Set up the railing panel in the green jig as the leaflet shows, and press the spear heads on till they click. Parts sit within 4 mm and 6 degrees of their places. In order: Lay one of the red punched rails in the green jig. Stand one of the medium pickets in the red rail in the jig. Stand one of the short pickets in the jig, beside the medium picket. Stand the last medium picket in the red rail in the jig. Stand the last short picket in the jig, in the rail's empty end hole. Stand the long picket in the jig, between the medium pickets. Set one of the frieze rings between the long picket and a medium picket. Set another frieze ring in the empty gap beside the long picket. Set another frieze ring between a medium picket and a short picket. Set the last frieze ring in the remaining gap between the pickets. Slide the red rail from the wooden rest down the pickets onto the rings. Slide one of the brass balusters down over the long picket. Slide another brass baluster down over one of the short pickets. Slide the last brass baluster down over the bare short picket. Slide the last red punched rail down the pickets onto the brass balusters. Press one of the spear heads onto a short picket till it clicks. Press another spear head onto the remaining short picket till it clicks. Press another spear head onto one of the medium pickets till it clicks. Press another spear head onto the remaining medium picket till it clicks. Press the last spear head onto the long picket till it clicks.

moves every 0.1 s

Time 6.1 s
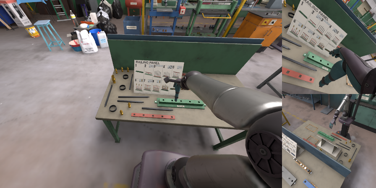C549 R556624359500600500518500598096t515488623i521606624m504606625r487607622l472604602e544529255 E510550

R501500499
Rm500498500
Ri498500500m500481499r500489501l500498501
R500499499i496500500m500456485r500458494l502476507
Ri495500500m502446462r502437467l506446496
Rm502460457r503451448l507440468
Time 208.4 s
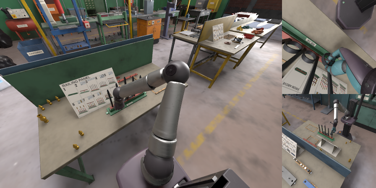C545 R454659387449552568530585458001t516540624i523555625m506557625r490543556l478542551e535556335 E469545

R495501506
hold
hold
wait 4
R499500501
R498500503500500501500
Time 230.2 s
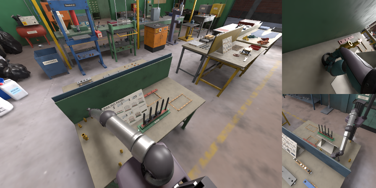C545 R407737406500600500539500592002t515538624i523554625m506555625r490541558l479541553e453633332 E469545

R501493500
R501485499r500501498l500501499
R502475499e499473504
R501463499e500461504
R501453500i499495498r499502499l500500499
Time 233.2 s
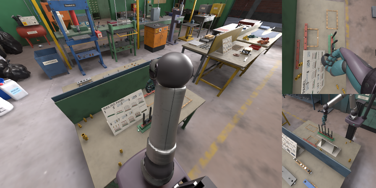C545 R517636404436575515577563509001t515539624i524555625m507555625r490543556l478542551e523539312 E469545

R581521476493530520500
R577529477494530518500
R573538478495529516500
R567546481496528514500
R560555484498527511500e541521518
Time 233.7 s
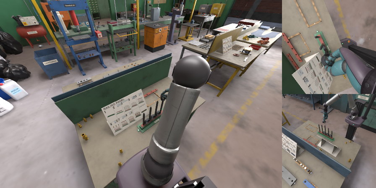C545 R548650396430560539554580474001t515539624i524555625m507555625r490543556l478542551e537542315 E469545

R552563488499525509500
R543569493501523506500
R535574498502520504500
R527578503502518503500
R519579508502515502500
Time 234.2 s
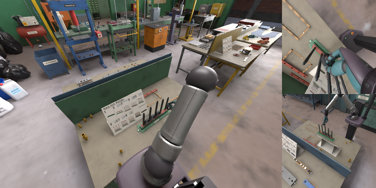C545 R564678395440554559538584462001t515539624i524555625m507555625r490543556l478542551e555557326 E469545

R512578512502512501500
R504571516502509500500
R498561519501506499500
R493547520501504499500
R490532519
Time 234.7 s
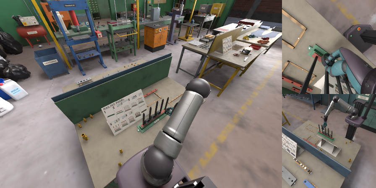C545 R567708403448552568531586459001t515539624i524555625m507555625r490543556l478542551e565579338 E469545

R489518516
R492508511
R494503506
hold
hold
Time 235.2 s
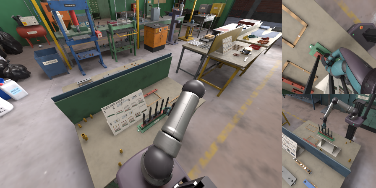C545 R564712407448552568531585459001t515539624i524555625m507555625r490543556l478542551e563584342 E469545

hold
hold
hold
R499499499
R498499498
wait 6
R499499501
R497499503t501510497m498492496
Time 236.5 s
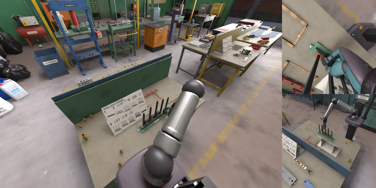C545 R564712407448552568531586459001t515539624i524555625m507555625r490543556l478542551e563584342 E469545

R495500506499499501500
R492501509499498501500
R491502510500498502500
R492502510502498503500
R494502507505499505500
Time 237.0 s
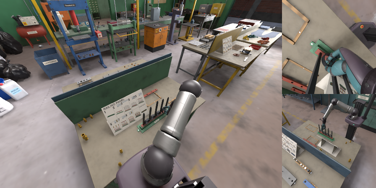C545 R561713411446551567530586459001t515538624i523554625m505554625r490543556l478542551e562586344 E469545

R496502504509499507500
R499503500512500509500
R500502497514500510500e553526465
R502502496515500511500
R502501496515500510500
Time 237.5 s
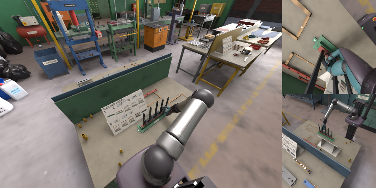C545 R560714412440532573519595474001t515538624i523554625m505554625r490543556l478542551e578595334 E469545

R502501496512500508500
R501500497508500506500
hold
hold
hold
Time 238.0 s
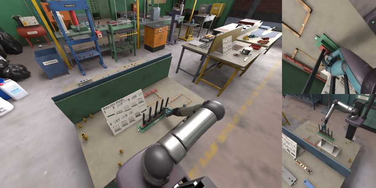C545 R560714412438519576511598485001t515538624i523554625m505554625r490543556l478542551e588603325 E469545

hold
hold
R500499499
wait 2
R500499499502500501500
R500500499503501502500
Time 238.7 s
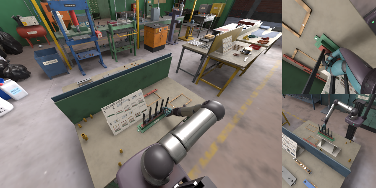C545 R560714412438518576511598485001t515538624i523554625m505554625r490543556l478542551e588604325 E469545

R500501499505501504500
R500501500507501505500t500512496m500494496
R500501499507501505500
hold
R500499499503501502500
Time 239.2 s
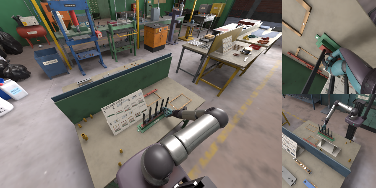C545 R560714412438508578505600493001t515538624i523554625m506554624r490543556l478542551e593611319 E469545

hold
hold
hold
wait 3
R499500499501500501500
R499500499502501501500
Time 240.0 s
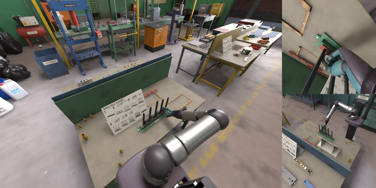C545 R560714412439506579504600495001t515538624i523554625m506554624r490543556l478542551e594612318 E469545

R500501498503502502500
R500501498503502502500
hold
R500501499
hold
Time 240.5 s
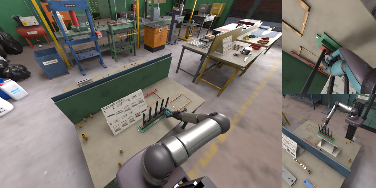C545 R561715412440503580501600498001t515538624i523554625m506554624r490543556l478542551e595616315 E469545

hold
Rm500494498
hold
hold
R499500499t500506498i499497499m500497498
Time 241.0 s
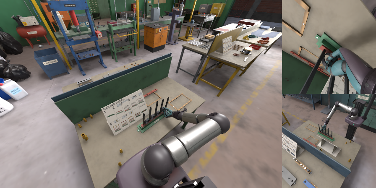C545 R561715412440503580501600498001t515538624i523554625m506555625r490543556l478542551e595616315 E469545

Rt500501500i500499500m500500499
Rt500498500i500502500m500502500
Rt500496500i500504500m500504500
Ri500504500
hold
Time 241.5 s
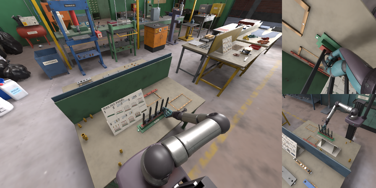C545 R561715412440503580501600498009t514534624i523558625m507558624r490543556l478542551e595616315 E469545

Ri500502500m500502500r500498504l501499504
Ri500502500l500499503
Rm500501501r500498507l501498505
Rm500501501r500500504l500499503
Rr500500504l500500503
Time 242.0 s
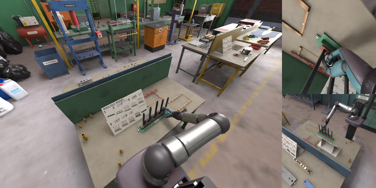C545 R561715412440503580501600498012t515534624i523560625m507561625r490541562l478539556e595616315 E469545

Rl500500503
Rr500500502l501500502
Rr500500502
R501499498l501500501
R503499494r500499501
R508499487
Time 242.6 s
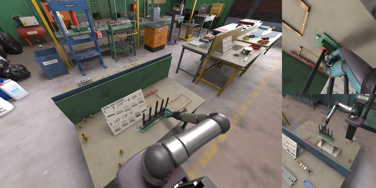C545 R561715412440503580501600498012t515533624i523560625m507561625r490541566l479539559e595616315 E469545

R514499480
R517499477
R515499479
R510499485
hold
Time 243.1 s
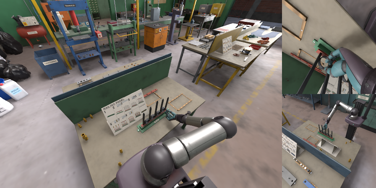C545 R567715404440503580501600498012t515533624i523560625m507561625r490540566l479539559e598614309 E469545

hold
R499500499
hold
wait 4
R500500500
hold
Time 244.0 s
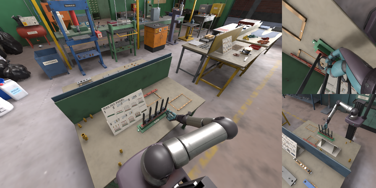C545 R567715403440502580501600498012t515533624i523560625m507561625r490540566l479539559e598614309 E469545

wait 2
Rt500499500i500501500
Rt500495501i500506502m499498498
Rt500483503i499520504m499488487
R499499500t500468501i496533501m499482469
Rt501463498i494535496m500487460
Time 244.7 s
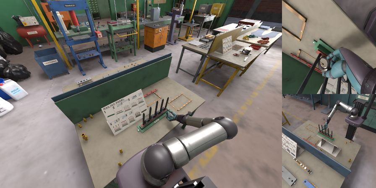C545 R567715403440502580501600498033t514516627i522581629m505547609r490540566l479539559e598614309 E469545

Rt501472496i495524495m501496469
Ri495512497m501500484
hold
Rm500500496
Rt500499500m500501497
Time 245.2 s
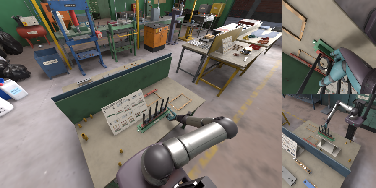C545 R567715403440503580501600498070t515488623i515604624m506543576r490540566l479539559e598614309 E469545

hold
hold
R499499499t500501500i500499500
R500495499t500512501i500488501
R500488499500500499500t500512501i500488500
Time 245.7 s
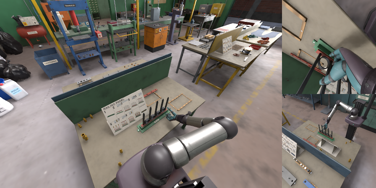C545 R567714403440503580501600498059t515495624i515595626m506544575r490540566l479539559e598614309 E469545

R501477499499499497500t500513499i500491499
R502465499498498496500t500511493i500490488
R502451500498496493500t500513485i501488482
R502440500497494491500t500511485i501490485
R501432501496492488500t500504491i501498493
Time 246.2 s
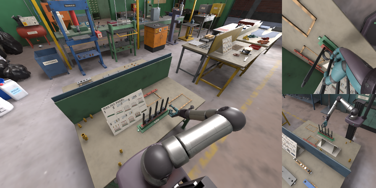C545 R568696403437511577510599495031t516515609i516577608m506544575r490540566l479539559e595596310 E469545

R499428502496490485500t500501498i500501500
R495428505497487481500t501506498i501495499m500500499r500500499
R489430509498484478500t500503498i500498499r501500500
R481436513500480476500t501507497i501493497m500500499r500500499l500500499
R472442517502476475500t500500499i500501500m500500501r500500501l500499500
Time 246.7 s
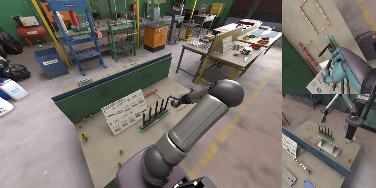C545 R565671405429531564537593496024t516520606i517574607m506544574r490540566l479539559e573563314 E469545

R462452520505473476500t500499500m500500501
R453460522508471478500l500500501
R445470522511470482500
R440477521512470486500e487494506
R435485517513469490500
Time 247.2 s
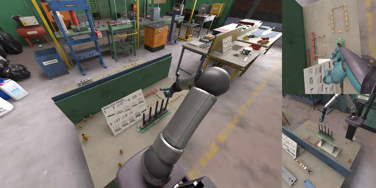C545 R543654414420550534559575531026t516519606i517575607m506544575r490540567l478539560e558553318 E469545

R433490514514469494500
R431496508514470497500
R431501503515471500500
R431506497515471501500
R433511492516472503500
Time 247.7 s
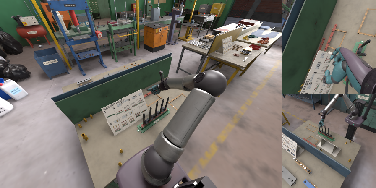C545 R513655416413548506539562568026t516519606i517575607m506544575r490540567l478539560e562559322 E469545

R437517487517473503500
R443521483517476503500
R452523482516480502500
R462521483515484502500
R474517486511489501500
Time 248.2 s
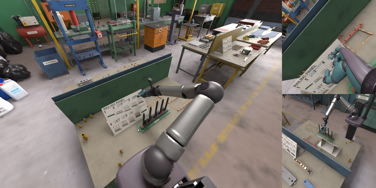C545 R491663409412546488511544589026t516519606i517575607m506544575r490540567l478539560e573576329 E469545

R484512490508493501500
R491506493
hold
R499500498501500500500
hold
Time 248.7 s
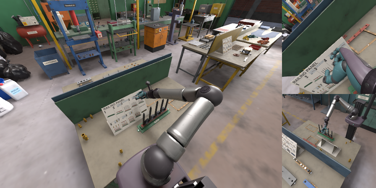C545 R488666407412547487507539592026t516519606i517575607m506544575r490540567l478539560e577583330 E469545

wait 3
R500500498
hold
R501500497
hold
R500499498
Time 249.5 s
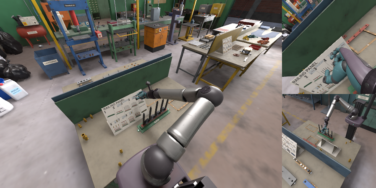C545 R488666407412547487507539592026t516519606i517575607m506544575r490540567l478539560e577583329 E469545

hold
hold
B500498500
B500492500
B499482500
B499472500
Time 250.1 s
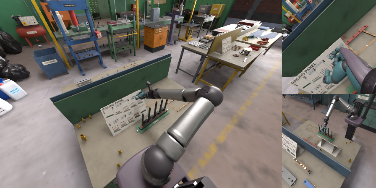C545 R489666407413547487508539592026t516519606i517575607m506544575r490540567l478539560e577583329 E469545

B499464500
B499456500
B499449500
B498443500
B498438500
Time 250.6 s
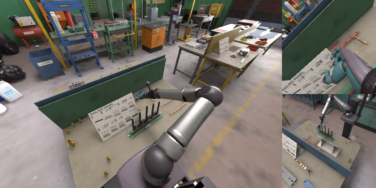C545 R488666407413547487508539592026t516519606i517575607m506544575r490540567l478539560e577583330 E469545

B498434500
B498431500
B498430500
B498431500
B498433500
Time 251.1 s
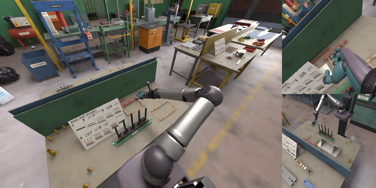C545 R488666407412547487507539592026t516519606i517575607m506544575r490540567l478539560e574583328 E469545

B498436500
B498439500
B498445500
B499451500
B499459500
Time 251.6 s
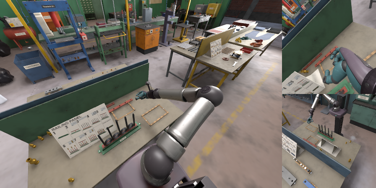C545 R488666407412547487507539592026t516519606i517575607m506544575r490540567l478539560e574583328 E469545

B499467500
B499476500
B500485500
hold
hold
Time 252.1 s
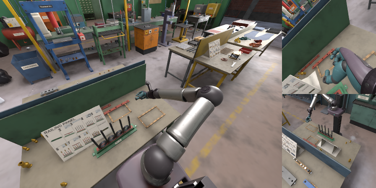C545 R488666407412547487507539592026t516519606i517575607m506544575r490540567l478539560e576583329 E469545

hold
hold
hold
R500500499
R499504498e500504500
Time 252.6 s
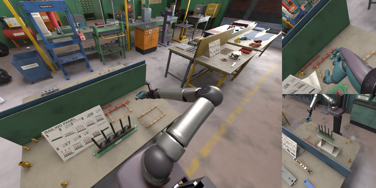C545 R488666407412547487507539592026t516519606i517575607m506544575r490540567l478539560e577583329 E469545

R499511498e500512500
R500520498e500520500
R500527499e501528501
R500530499e501530502
R499528499e501529501
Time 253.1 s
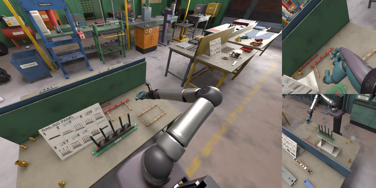C545 R488668407412547487507539592026t516519606i517575607m506544575r490540567l478539560e577583330 E469545

R500526499e500526500
R500525499e500526500
R500524498e500525500
R500524498e500524500
R499523498e500524500
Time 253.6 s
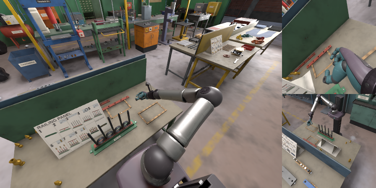C545 R488668407412547487507539592026t516519606i517575607m506544575r490540567l478539560e577585330 E469545

R500523499e499524500
R499519499e499521498
R500512499e498514498
hold
hold
